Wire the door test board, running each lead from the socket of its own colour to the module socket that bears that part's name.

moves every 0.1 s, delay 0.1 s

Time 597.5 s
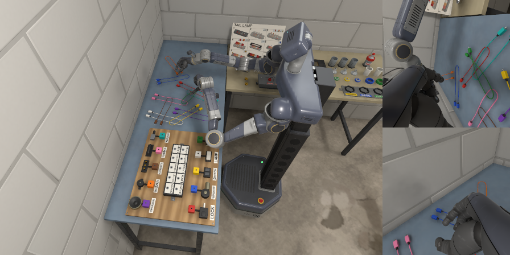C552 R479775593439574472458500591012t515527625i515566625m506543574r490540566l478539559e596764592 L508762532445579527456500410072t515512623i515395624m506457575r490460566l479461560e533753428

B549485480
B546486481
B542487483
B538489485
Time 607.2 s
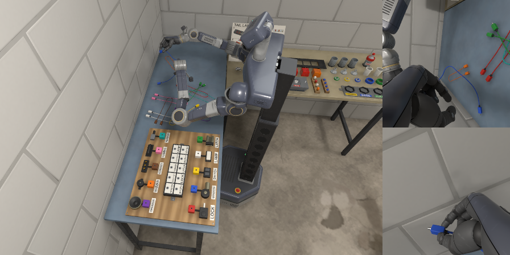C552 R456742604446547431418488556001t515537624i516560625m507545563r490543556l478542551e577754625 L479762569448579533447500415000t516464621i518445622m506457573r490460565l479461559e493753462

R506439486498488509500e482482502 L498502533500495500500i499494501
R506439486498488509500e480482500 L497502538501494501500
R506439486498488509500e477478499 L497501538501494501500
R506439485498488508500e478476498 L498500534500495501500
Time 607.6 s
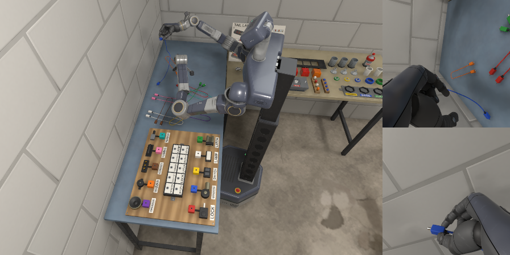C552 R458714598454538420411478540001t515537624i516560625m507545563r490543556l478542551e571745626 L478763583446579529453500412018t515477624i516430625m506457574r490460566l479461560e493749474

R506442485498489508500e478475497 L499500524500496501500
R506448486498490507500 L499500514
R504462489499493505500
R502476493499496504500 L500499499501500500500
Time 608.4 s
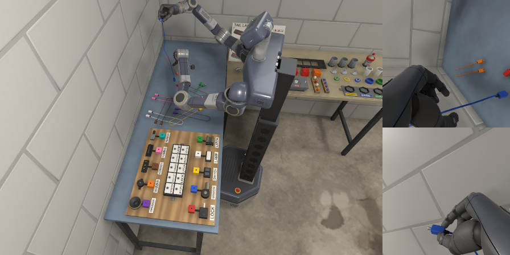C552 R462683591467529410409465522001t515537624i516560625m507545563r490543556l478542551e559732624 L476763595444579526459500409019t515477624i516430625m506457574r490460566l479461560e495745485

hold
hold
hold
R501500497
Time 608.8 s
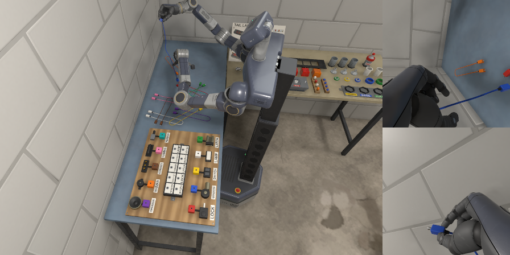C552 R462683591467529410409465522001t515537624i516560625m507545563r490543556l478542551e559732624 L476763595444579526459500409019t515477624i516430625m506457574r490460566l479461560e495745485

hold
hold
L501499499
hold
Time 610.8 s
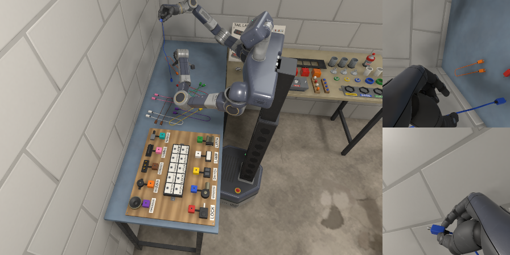C552 R462683590467529410409465522001t515537624i516560625m507545563r490543556l478542551e559732624 L476763595444579526459500409019t515477624i516430625m506457574r490460566l479461560e495745485

hold
hold
Rt503518494i503481493m500500499
hold
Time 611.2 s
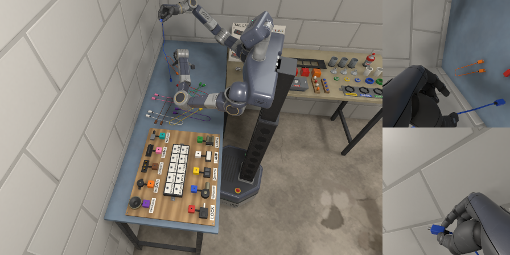C552 R462683590467529410409465522001t515537624i516560625m507545563r490543556l478542551e559732624 L476763595444579526459500409019t515477624i516430625m506457574r490460566l479461560e495745485

hold
hold
hold
hold
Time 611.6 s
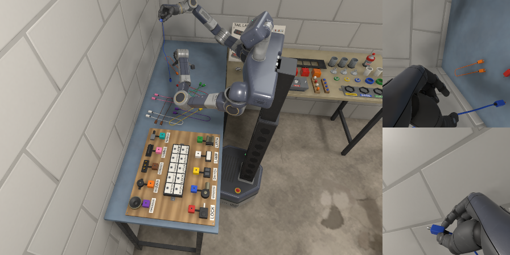C552 R462683590467529410409465522001t515536625i516560625m507545562r490543556l478542551e559732624 L476763595444579526459500409019t515477624i516430625m506457574r490460566l479461560e495745485

hold
hold
hold
hold
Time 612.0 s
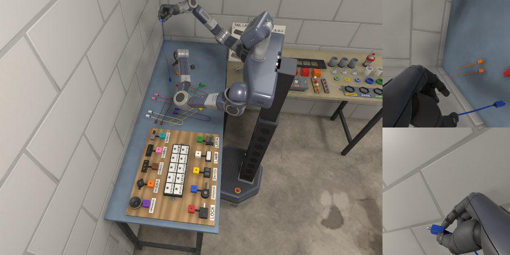C552 R462683590467529410409465522001t515536625i516560625m507545562r490543556l478542551e559732624 L476763595444579526459500409019t515477624i516430625m506457574r490460566l479461560e495745485

hold
hold
L501508497502499502500
L500520496503498505500
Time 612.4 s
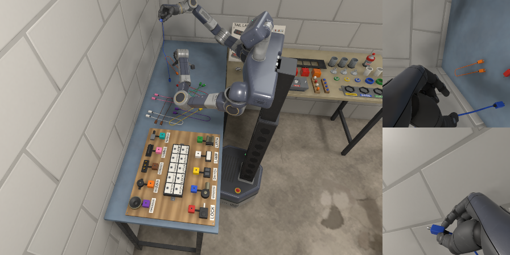C552 R462683590467529410409465522001t515536625i516560625m507545562r490543556l478542551e559732624 L476763595444579526459500409019t515477624i516430625m506457574r490460566l479461560e495745485

L498535495505498508500
L497546494507498510500
L497553495506500509500
L495554498504503507500e512526488
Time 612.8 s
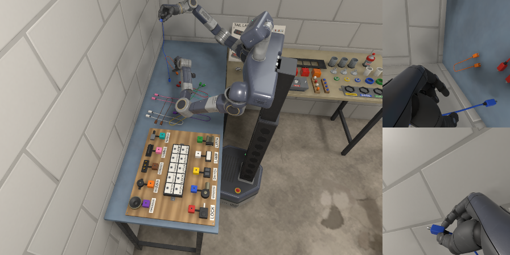C552 R462683590467529410409465522001t515536625i516560625m507545562r490543556l478542551e559732624 L475778594435570529461502408019t515477624i516430625m506457574r490460566l479461560e498757480

R501499499 L492549502501507504500e504508496
L488541505498509500500e497493505
L485529507497507499500
L483517508498504499500
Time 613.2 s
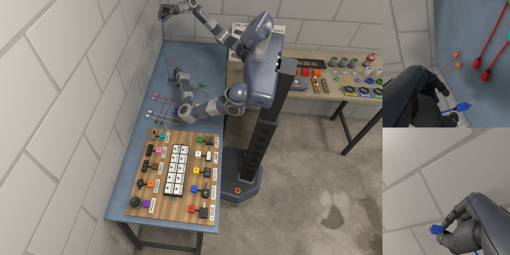C552 R462683591467529410409465522001t515536625i516560625m507545562r490543556l478542551e559732624 L471800595434566536453501412019t515477624i516430625m506457574r490460566l479461560e500762477

L485509508
L487504507500501500500
L491502505
L494500502
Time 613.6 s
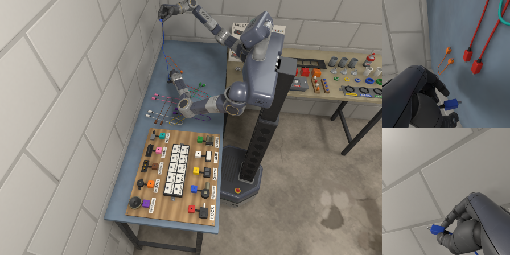C552 R462683591467529410409465522001t515536625i516560625m507545562r490543556l478542551e559732624 L464806599436567537450500414019t515477624i516430625m506457574r490460566l479461560e500758484

L498500500
hold
hold
hold
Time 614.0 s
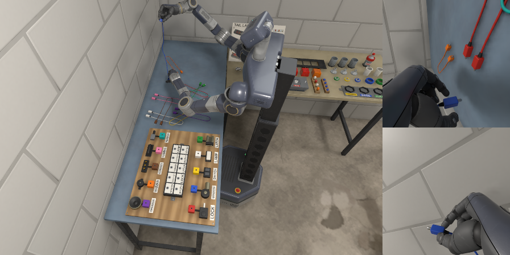C552 R462683591467529410409465522001t515536625i516560625m507545562r490543556l478542551e559732624 L462806600436567537450500414019t515477624i516430625m506457574r490460566l479461560e501757486

hold
hold
L502496498
L502493497
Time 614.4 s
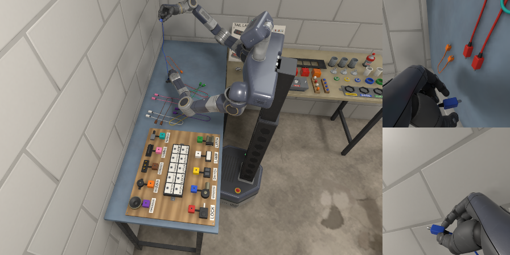C552 R462683591467529410409465522001t515536625i516560625m507545562r490543556l478542551e559732624 L462806600436567537450500414019t515477624i516430625m506457574r490460566l479461560e501757486

hold
hold
hold
Lt500497500i500503500
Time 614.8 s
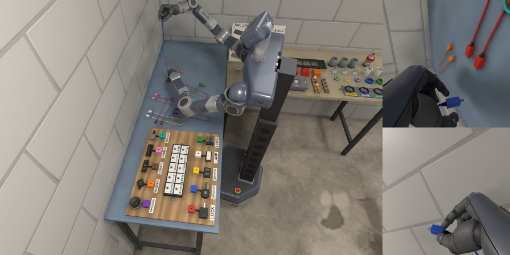C552 R462683591467529410409465522001t515536625i516560625m507545562r490543556l478542551e559732624 L462805600436567537450500414019t515477624i516430625m506457574r490460566l479461560e500757485

Lt500496500i500504500
hold
Lt500497500i500504500
Lt500497500i500504500
Li500504500
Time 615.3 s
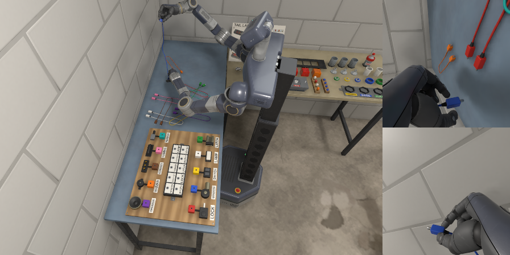C552 R462683591467529410409465522001t515536625i516560625m507545562r490543556l478542551e559732624 L462805600436567537450500414013t515473624i516434625m506457574r490460566l479461560e500757485

Lt500497500i500504500
Lt500497500i500504500
Li500505500
Lt499497500i500505500
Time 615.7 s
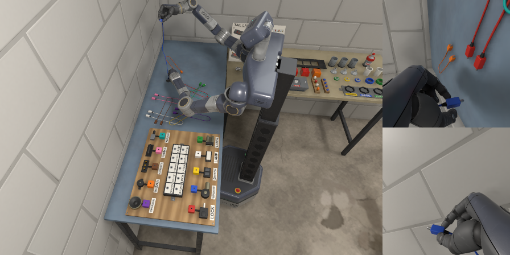C552 R462683591467529410409465522001t515536625i516560625m507545562r490543556l478542551e559732624 L462805600436567537450500414007t515470624i516439625m506457574r490460566l479461560e500757485

Lt499497500i500505500
Lt500499500
Lt501495499i501507498m500500499r500500499l500500499
Lt502488496i502513495m500500497r500500497l500500497
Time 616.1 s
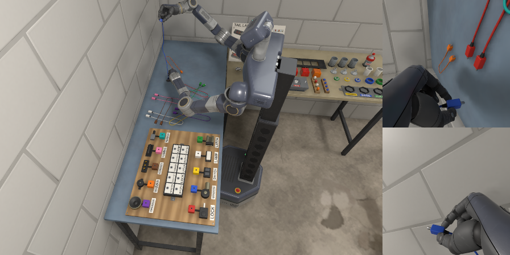C552 R462683591467529410409465522001t515536625i516560625m507545562r490543556l478542551e559732624 L462805600436567537450500414004t515469624i516442626m506457574r490460566l479461560e500757485

Rt501518493 Lt502482494i503517492l501500497
Li503516493m500500497r500500497
Lt502481494i503517493m500500497r500500497l501499498
Lm500500497l500500498
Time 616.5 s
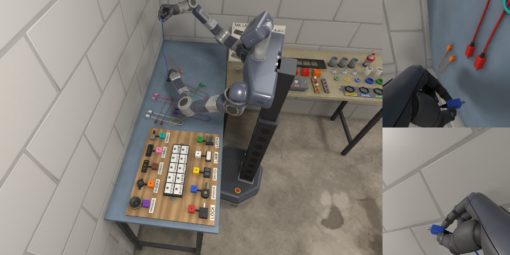C552 R462683591467529410409465522001t515536624i516560625m507545562r490543556l478542551e559732624 L462805600436567537450500414002t515468624i516444625m506457571r490460563l479461557e500757485

Lm500500497r500500497l500500498
R501500498501500500500 L502498497m500500497r500500497l500500498
R502505496504498502500 L505495491
R504511493508496504500 L508490482500499500500m500500497r500499497l500499498e492499480
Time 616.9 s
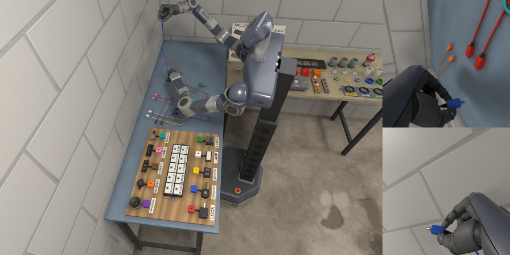C552 R462683591467529410409465522001t515536624i516560625m507545562r490543556l478542551e559732624 L462804600436567537450500414002t515467624i516444625m507456568r490460560l479460554e500757485

R507520489513493506500 L513483470
R509528486518490509500 L517478460500499500500m500500497l500499498
R510532485521488510500e496509496 L520476453500498499500
R510535484523487511500e498507497 L521474451500498499500m500499498r499499499
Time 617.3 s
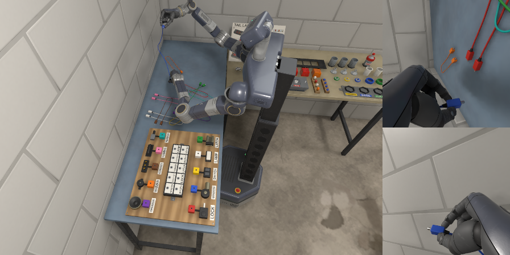C552 R464693587473543414411454505001t515536624i516560625m507545562r490543556l478542551e558736623 L467798588435567537451500413002t515467624i516444625m507456565r490459557l478459552e497758471

R511536485523487511500 L521473451500498500500
R511536484523487511500 L521473451500498500500
R511535484523488511500 L521474450499498500500r500498499l500499499
R511536484523488511500 L521474450499498500500
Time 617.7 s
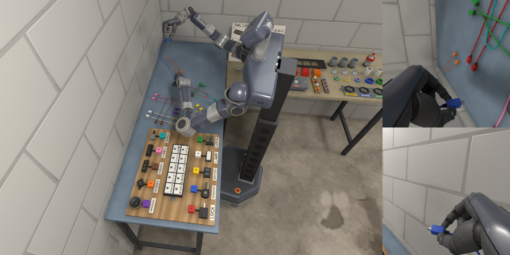C552 R469710581479567429423444470001t515536624i516560625m507545562r490543556l478542551e558740621 L476786567434566535453501412002t515467624i516444625m507455563r490458556l478459551e499763450

R511536484523487511500e502507499 L521473451e509496460
R511536484523487511500e503506500 L521473451499498499500e510493461
R512536484523488511500e503508499 L521474450499498499500e513493461
R512537484522488510500e503509499 L521474451e516492461
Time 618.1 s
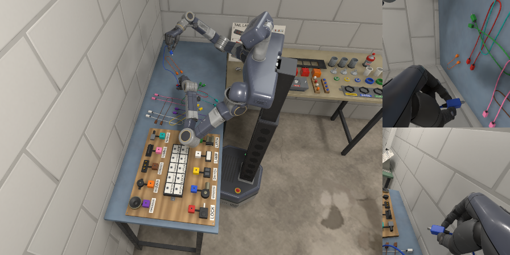C552 R473727576478585452441449438001t515536624i516560625m507545562r490543556l478542551e559744621 L485774545433567533456501410002t515467624i516444625m507455563r490457556l478458551e504763432

R512537484522487510500e504509499 L520475453499499500500e518490463
R513537484523487511500e505509499 L519477457499498500500e519489466
R513537484523488511500e506510499 L514483468e516491474
R513538484522488511500e506511499 L509489479e511494483
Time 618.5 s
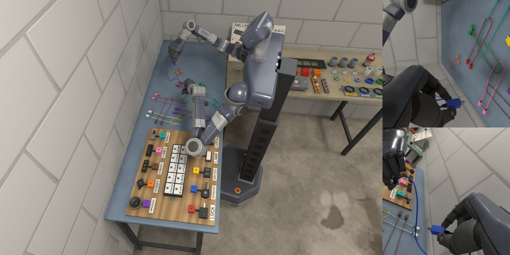C552 R478744570469593478463467413001t515536624i516560625m507545562r490543556l478542551e561749620 L493763524433567532458501409002t515467624i516444625m507455563r490457556l478458551e512759415

R512538485522487511500e506511499 L505495490e505496492
R512538486522487510500e506510498 L502498497
R512537486521488510500t503518494e506509498
R512534487520490510500e507509499
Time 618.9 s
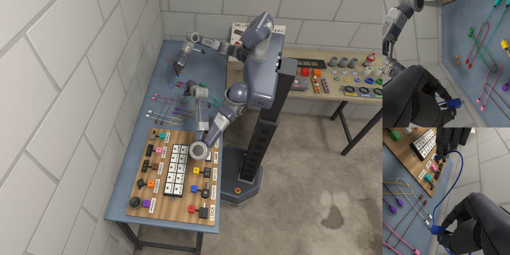C552 R483762564456590503484495401001t515536624i516560625m507545562r490543556l478542551e565754620 L496761519433567531458500409002t515467624i516444625m507455563r490457556l478458551e516757411

R510525490515492507500e505506499
R506516493509494504500
R504508496504497502500
R502502499
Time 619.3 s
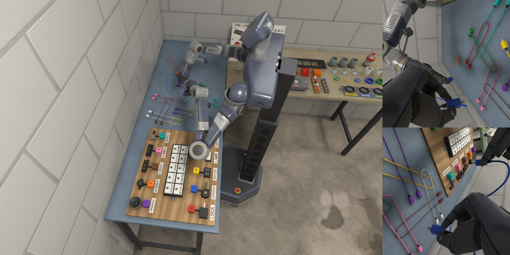C552 R486773560445582517496517402001t515536625i516560625m507545562r490543556l478542551e567757619 L496761518433567531458500409002t515467624i516444625m507455563r490457556l478458551e516757411

hold
hold
hold
hold
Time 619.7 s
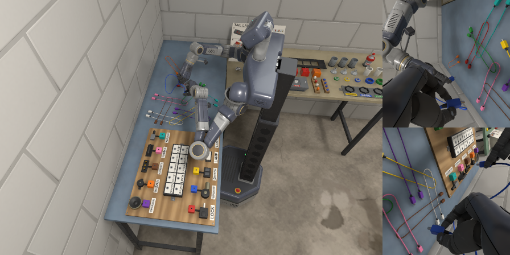C552 R486774560444581517497518402001t515536625i516560625m507545562r490543556l478542551e567757619 L496761519433567531458500409002t515467624i516444625m507455563r490457556l478458551e516757411

R501499501 L501500500
hold
hold
L501499500
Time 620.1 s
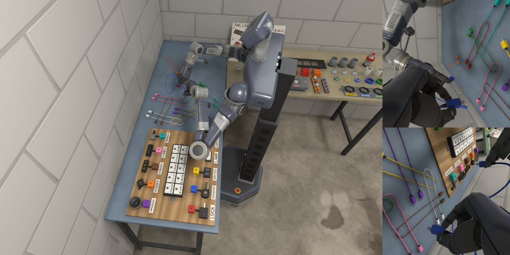C552 R486774560444581517497518402001t515536625i516560625m507545562r490543556l478542551e567757619 L496761519433567531458500409002t515467624i516444625m507455563r490457556l478458551e516757411

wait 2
B500502503
B499510512
R501499499 B498520525
R500499495501500500500 B497530538
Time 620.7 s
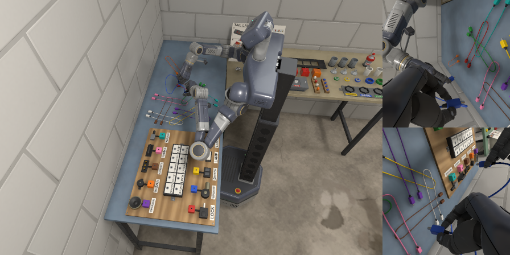C552 R485774558444581516498518402001t515536625i516560625m507545562r490543556l478542551e565757617 L495761517432567530460500408002t515467624i516444625m507455563r490457556l478458551e516757408

R500499493 B496539549
B494546558
L501500498501500500500t503482494 B493551565
L503499500 B492555570
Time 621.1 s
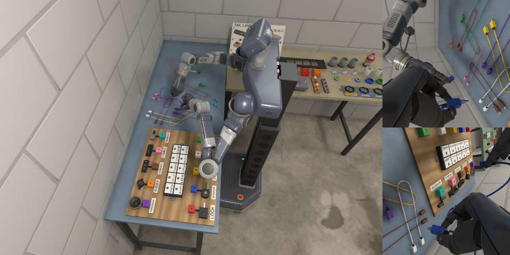C552 R475774524442581508513518403001t515536625i516560625m507545562r490543556l478542551e546757595 L491761484429567520474500404002t515467624i516444625m507455563r490457556l478458551e529757381

B492557573
B492557573
B492555571
B493552566
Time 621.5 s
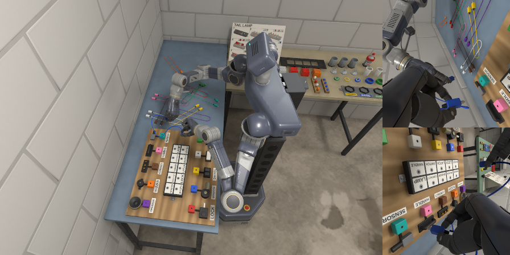C552 R470774471442581495534518408001t515536625i516560625m507545562r490543556l478542551e523757557 L494761436426567504496501400003t516467624i516444625m507455563r490457556l478458551e553757344

B494546559
B495539550
B496530540
B498521527
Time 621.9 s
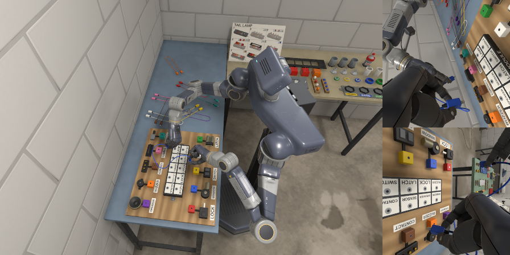C552 R475774426444581485550519416001t515536625i516560625m507545562r490543556l478542551e511757521 L505761397426567490514501401003t516467624i516444625m507455563r490457556l478458551e580757318

B499511514
hold
hold
hold
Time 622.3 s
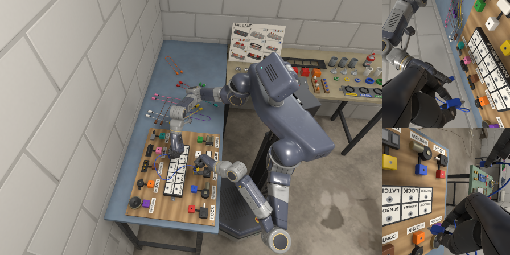C552 R478774415445581482555519418001t515536625i516560625m507545562r490543556l478542551e509757511 L510761386427567486519501402003t516467624i516444625m507455563r490457556l478458551e589757311

hold
hold
hold
hold
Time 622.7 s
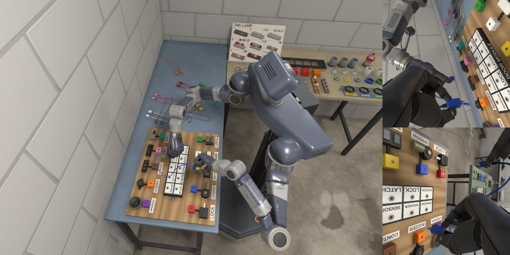C552 R477774416445581481555518418001t515536625i516560625m507545562r490543556l478542551e509757511 L509761387427567486519501402003t516467624i516444625m507455563r490457556l478458551e589757311

hold
hold
hold
L501508501
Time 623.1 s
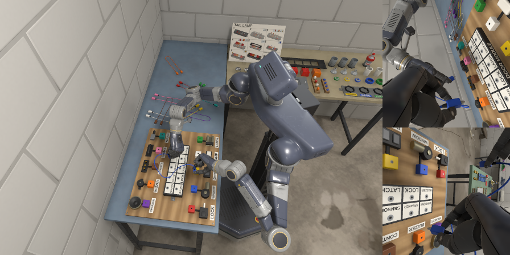C552 R477774415445581481555518418001t515536625i516560625m507545562r490543556l478542551e509757511 L509761387427567486519501402003t516467624i516444625m507455563r490457556l478458551e589757311

L501519500501500500500
L501533500502500501500
L501544501502500501500
L501547502502500501500
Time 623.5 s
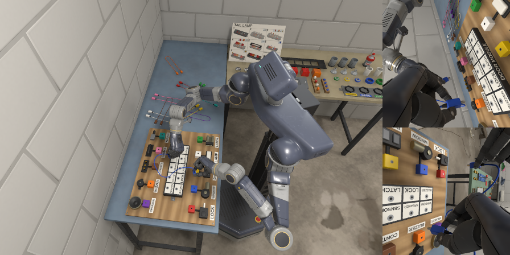C552 R477774415445581481555518418001t515536625i516560625m507545562r490543556l478542551e509757511 L509769387427567487520502402002t516467624i516444625m507455563r490457556l478458551e596764314

L501546501502500501500
L502542501
L502537501
L502532501
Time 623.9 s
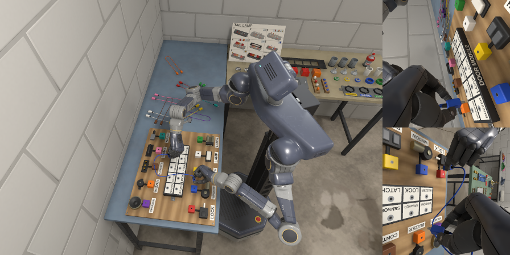C552 R477774415445581481555518418001t515536625i516560625m507545562r490543556l478542551e509757511 L509790388426566488520505402002t516467624i516444625m507455563r490457556l478458551e609771321

L502528500
L502521500
L501513501
L501506501
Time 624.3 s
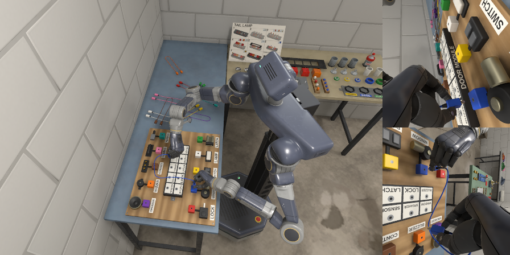C552 R477774415445581481555518418001t515536625i516560625m507545562r490543556l478542551e509757511 L510802388426566488520505402002t516467624i516444625m507455563r490457556l478458551e613771322

hold
hold
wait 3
L500499501
hold
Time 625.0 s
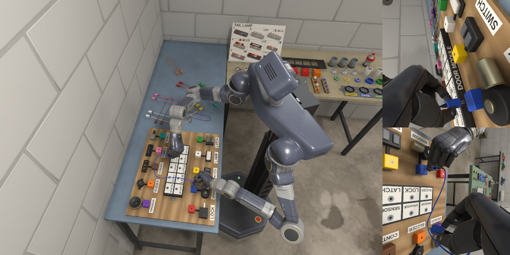C552 R477774415445581481555518418001t515536625i516560625m507545562r490543556l478542551e509757511 L510804388426567489519505402002t516467624i516444625m507455563r490457556l478458551e613771322

hold
hold
L501502501
L501505501
L501505500
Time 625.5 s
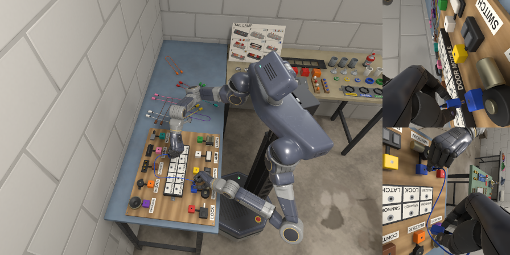C552 R477774415445581481555518418001t515536625i516560625m507545562r490543556l478542551e509757511 L509804388426567489519505402002t516467624i516444625m507455563r490457556l478458551e612772322

L501503500
L501503500
L501504500
L501504500
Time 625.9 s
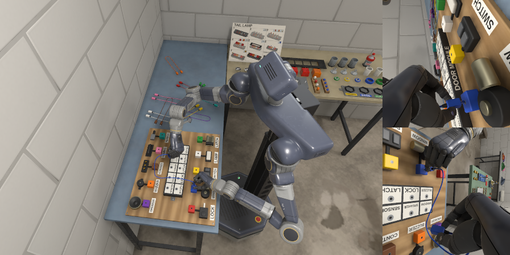C552 R477774415445581481555518418001t515536625i516560625m507545562r490543556l478542551e509757511 L509806388426567489519505402002t516467624i516444625m507455563r490457556l478458551e612772322

L501505500
L501504500500500500500
hold
hold
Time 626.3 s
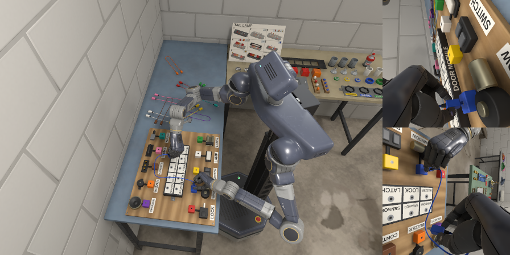C552 R477774415445581481555518418001t515536625i516560625m507545562r490543556l478542551e509757511 L509807388426566489519505402002t514467624i516444625m507455563r490457556l478458551e613771322

hold
L501505498t506476491i504522490
L501507496t506475490i505524489
L502508495
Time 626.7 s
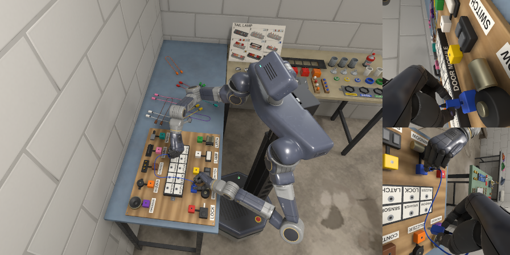C552 R477774415445581481555518418001t515536625i516560625m507545562r490543556l478542551e509757511 L509807388426566489519505402002t514466624i516444625m507455563r490457556l478458551e613771322

L502510494
L501512494
L501512494
L501511495
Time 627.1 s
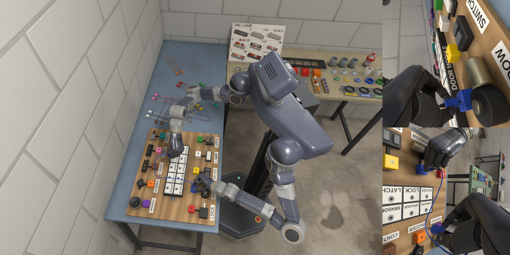C552 R478774416445581481555518418001t515536625i516560625m507545562r490543556l478542551e509757511 L509809387425565490519506402001t514465623i516442626m507455563r490457556l478458551e613769321

hold
hold
hold
L501504498t507479491
